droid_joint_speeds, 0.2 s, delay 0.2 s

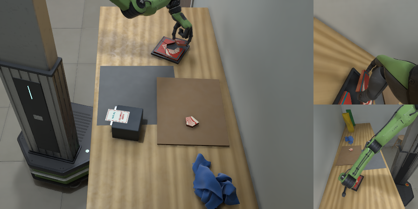R joints 12 41 58 -94 82, 318 -599 58, -35 6 -94, -28 -96 4, 42, tips 15 8 124, 15 86 125, 6 44 68, -10 41 61. Torso joints 847. Base. Camera -1097 -748 1231, 63 11 -77, 24 -97 6

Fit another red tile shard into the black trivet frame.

[0.04, -0.02, -0.05, 0.00, 0.00, 0.71, 0.000, 0.000, 0.000, 0.000, 0.000, 0.000, 0.000, 0.000, 0.000, 0.000, 0.000, 0.000, 0.000, 0.000, 0.000, 0.00]
